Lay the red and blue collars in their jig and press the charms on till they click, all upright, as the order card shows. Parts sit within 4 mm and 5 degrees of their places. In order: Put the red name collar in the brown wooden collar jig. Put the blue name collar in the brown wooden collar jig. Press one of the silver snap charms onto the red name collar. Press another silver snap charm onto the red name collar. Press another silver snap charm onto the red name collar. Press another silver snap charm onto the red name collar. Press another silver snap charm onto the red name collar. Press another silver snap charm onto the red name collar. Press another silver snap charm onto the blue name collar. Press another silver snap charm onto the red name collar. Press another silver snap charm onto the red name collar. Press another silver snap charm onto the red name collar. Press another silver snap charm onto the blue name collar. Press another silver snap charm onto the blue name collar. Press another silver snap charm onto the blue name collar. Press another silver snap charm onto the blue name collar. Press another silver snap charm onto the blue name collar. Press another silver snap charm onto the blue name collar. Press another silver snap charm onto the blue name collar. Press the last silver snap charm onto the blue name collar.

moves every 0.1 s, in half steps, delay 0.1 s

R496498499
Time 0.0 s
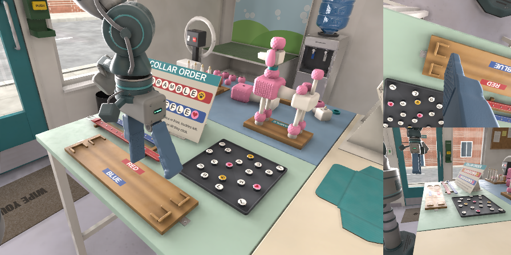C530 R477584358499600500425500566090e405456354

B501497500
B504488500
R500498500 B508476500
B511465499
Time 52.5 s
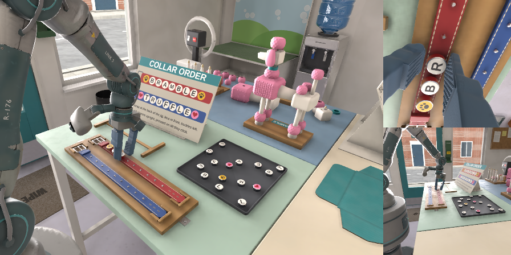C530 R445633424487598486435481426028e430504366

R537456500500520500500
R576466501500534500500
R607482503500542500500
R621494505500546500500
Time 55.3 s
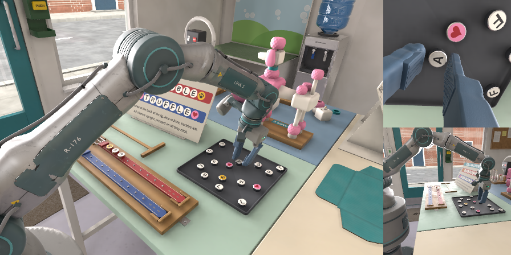C530 R545635431488599512431483570028e481535371

R498514499
R498508499
R496502499500500500487
hold
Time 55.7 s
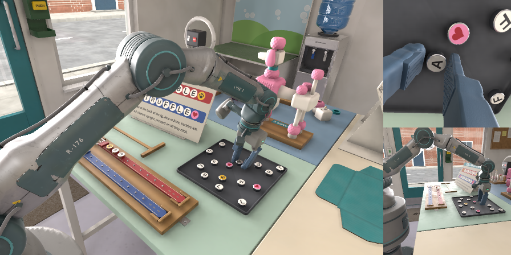C530 R545638431488599512430483570028e482535371

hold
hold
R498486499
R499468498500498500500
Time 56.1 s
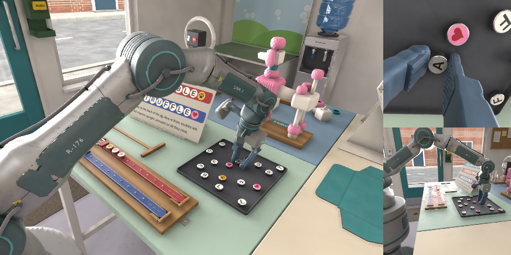C530 R545638431488599512430483570023e482535371

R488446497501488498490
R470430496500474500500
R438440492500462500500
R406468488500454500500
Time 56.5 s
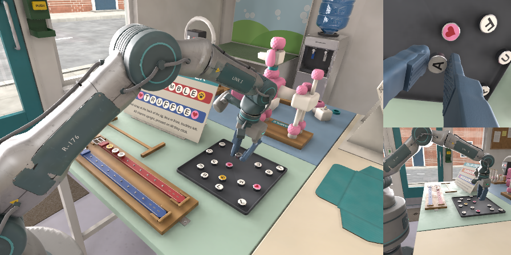C530 R541627431487599511422483560024e476528369

R382490483500450500500
R376498484498446501500
R376498484498444501490
R378500482498442501490
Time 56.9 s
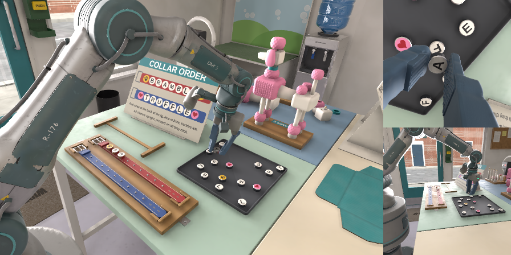C530 R517625427485599505405484527022e462516366

R378498482499440502490
R376498484499440502500
R376498484499440502500
R377498482498440501500
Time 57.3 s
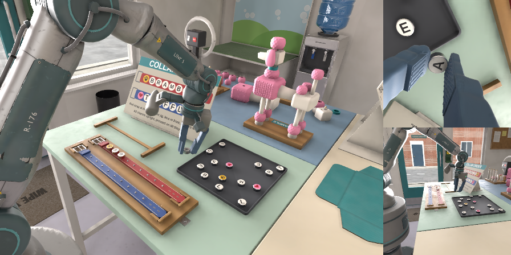C530 R492625424484599498403484484022e449508364

R378498482498442501500
R378498484499446502500
R382500485499450502500
R388500485499452502500
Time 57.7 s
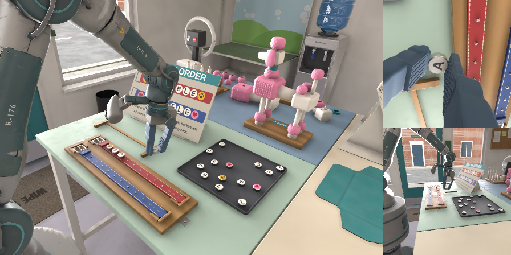C530 R466625421487599491417484446022e436502360

R412510487499460502500
R453526492499472502500
R484528498499484502500
R498516499
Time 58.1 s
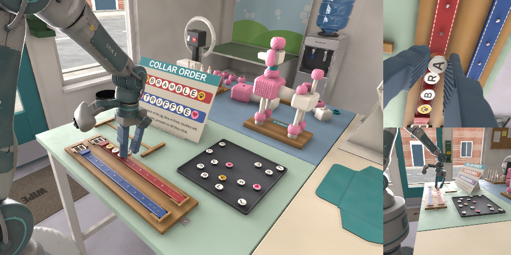C530 R451629419489599487434483427022e431502361

R499502498
hold
hold
R498506499497500503500
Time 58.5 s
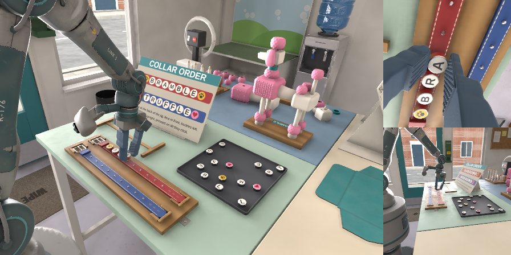C530 R451630419489599487435483426022e431502361

R498514499495500505500
R499518498
R499514498
R499514498
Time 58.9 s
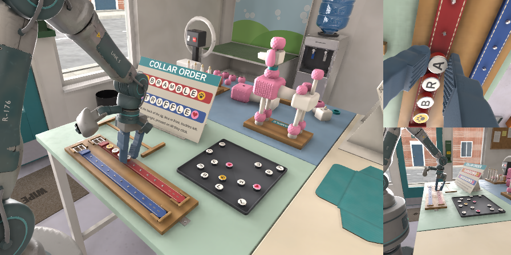C530 R451633419487598485435480427022e433504365

R501514498
R501516498
hold
R501508498
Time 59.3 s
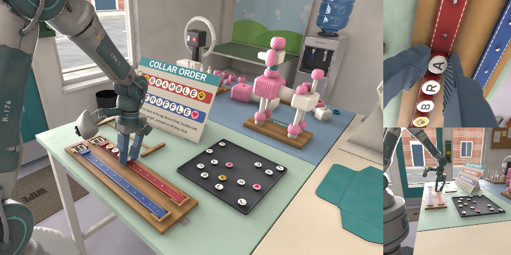C530 R451634419487598485435480426022e433504365

R501500498
R501496498
R499492496
R499492496
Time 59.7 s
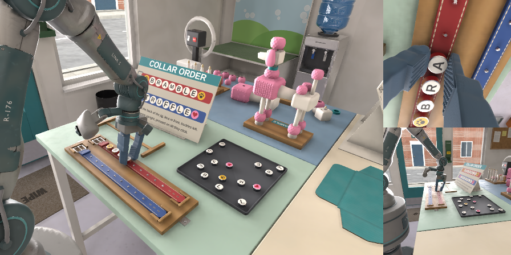C530 R451634419487598485435480427022e433504365

hold
R501496498
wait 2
R501498498501500498500
R501500498501500498510
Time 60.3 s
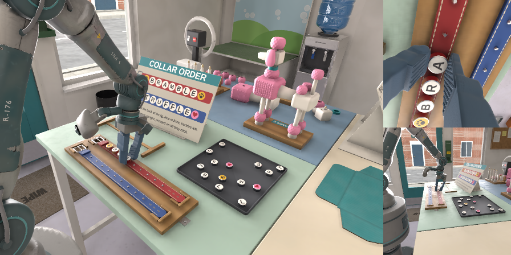C530 R451633419487598485435480427022e433504365

R501500498501500498506
hold
hold
hold
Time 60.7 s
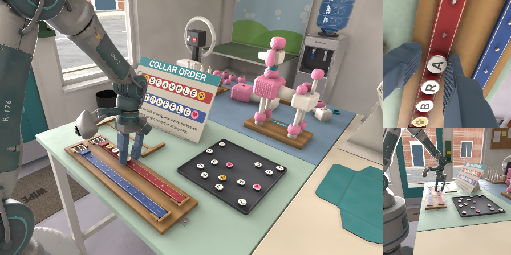C530 R451634419488598485435481427029e433504365

hold
R499496498
R499478496502502501500
R506460493502506501500
R542462488502516501500
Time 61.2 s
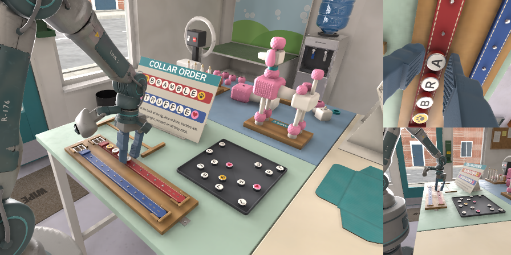C530 R451630418487598486434481428029e432502362

R585476485500526500500
R613490480500536500500
R623496479500540500500
R626498475500542500500
